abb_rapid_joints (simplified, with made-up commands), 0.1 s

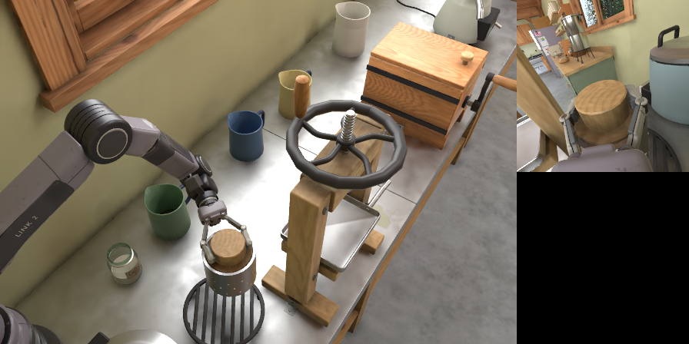R joints 9 63 88 110 -96 154, 388 -252 228, -50 -86 -7, -87 50 0, 64. Camera 46 -582 1005, 52 39 -76, 59 -81 -2
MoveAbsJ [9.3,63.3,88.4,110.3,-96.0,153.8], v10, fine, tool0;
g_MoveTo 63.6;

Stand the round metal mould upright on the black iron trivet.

MoveAbsJ [11.2,68.9,83.2,116.8,-98.9,155.5], v300, fine, tool0;
g_MoveTo 54.2;
